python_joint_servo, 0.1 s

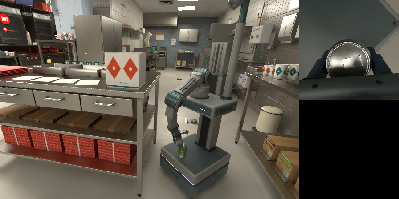R joints -17 100 -15 116 112 40 -69, 196 28 365, -36 27 -89, 61 79 -1, 65. Torso joints 410. Camera 1031 744 1171, -53 -78 -34, -83 55 2
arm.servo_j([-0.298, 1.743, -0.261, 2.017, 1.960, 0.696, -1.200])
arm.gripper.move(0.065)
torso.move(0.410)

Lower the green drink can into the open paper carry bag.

arm.servo_j([-0.297, 1.736, -0.264, 2.027, 1.958, 0.698, -1.202])
arm.gripper.move(0.055)
torso.move(0.432)
